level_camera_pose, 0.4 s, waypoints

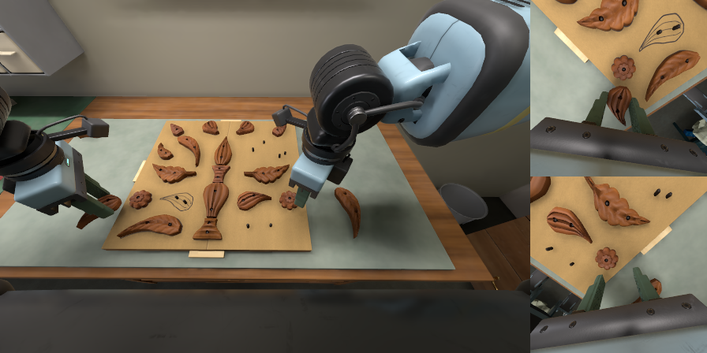R 85 312 184, -1 100 0, 54 0 84, 50. L -318 312 156, -1 100 0, 57 0 -82, 38. Base. Head 0 55. Camera 386, 0 82 57, 100 0 0
R521578296499600500554500584050 L421578289499600500557500418038 B500500500 E500500

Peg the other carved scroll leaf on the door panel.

R537578296499600500579500561050 L439578293500600500494500400028
